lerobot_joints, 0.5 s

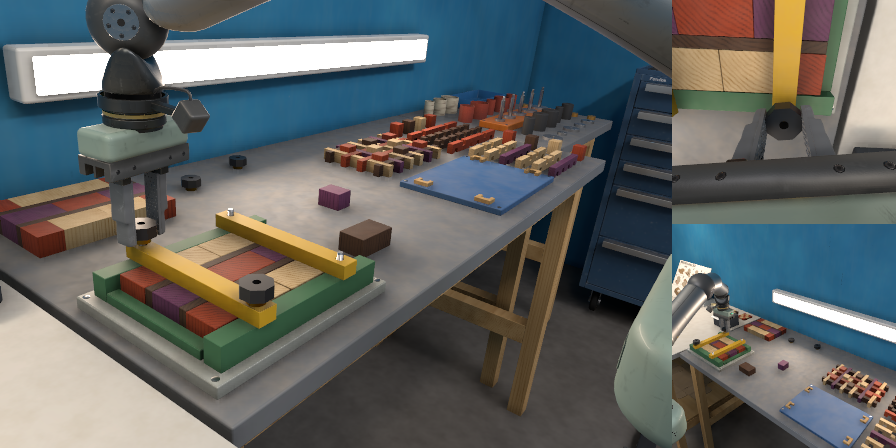R joints -14 59 31 63 -30 65 -143, 620 330 83, 0 0 -100, -14 99 0, 32. Torso joints 514. Base. Camera 100 683 351, 54 -75 -38, -79 -60 7
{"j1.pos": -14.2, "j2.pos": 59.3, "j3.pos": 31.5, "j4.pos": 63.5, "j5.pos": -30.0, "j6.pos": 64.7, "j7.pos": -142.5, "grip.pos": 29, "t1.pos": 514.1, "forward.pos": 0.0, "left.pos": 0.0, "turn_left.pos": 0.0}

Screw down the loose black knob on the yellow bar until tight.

{"j1.pos": -20.4, "j2.pos": 56.5, "j3.pos": 18.2, "j4.pos": 63.9, "j5.pos": -17.2, "j6.pos": 61.6, "j7.pos": -81.4, "grip.pos": 0, "t1.pos": 514.0, "forward.pos": 0.0, "left.pos": 0.0, "turn_left.pos": 0.0}
